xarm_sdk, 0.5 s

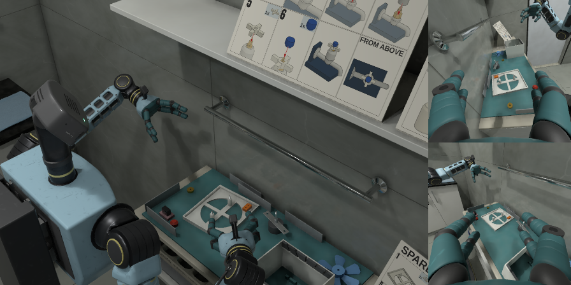R 320 -293 289, 59 76 -29, 80 -59 8, 76, tips 19 -47 132, 19 45 133, -19 45 133, -19 -45 133. L 524 202 256, 5 -96 -28, -98 1 -21, 112, tips 19 66 131, 19 -66 131, -19 -66 131, -19 66 131. Camera -334 -983 1264, 53 60 -60, 72 -69 -5
right.set_servo_cartesian([319.7, -293.5, 289.2, 163.9, -72.7, 69.2])
right.set_gripper_position(575)
right.move_thumb(18.6, -47.2, 132.4)
right.move_index(18.6, 44.6, 133.0)
right.move_middle(-18.6, 44.5, 133.0)
right.move_ring(-18.6, -44.5, 133.0)
left.set_servo_cartesian([523.8, 202.3, 255.8, -143.3, -69.4, -125.7])
left.set_gripper_position(850)
left.move_thumb(18.6, 66.1, 131.0)
left.move_index(18.6, -66.2, 131.0)
left.move_middle(-18.6, -66.2, 131.0)
left.move_ring(-18.6, 66.2, 131.0)

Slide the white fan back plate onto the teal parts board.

right.set_servo_cartesian([398.6, -238.0, 244.5, 157.8, -37.6, 74.6])
right.set_gripper_position(685)
right.move_thumb(18.6, -53.2, 131.4)
right.move_index(18.6, 53.6, 131.0)
right.move_middle(-18.6, 53.6, 131.0)
right.move_ring(-18.6, -53.5, 131.0)
left.set_servo_cartesian([524.0, 202.3, 255.6, -143.2, -69.4, -125.8])
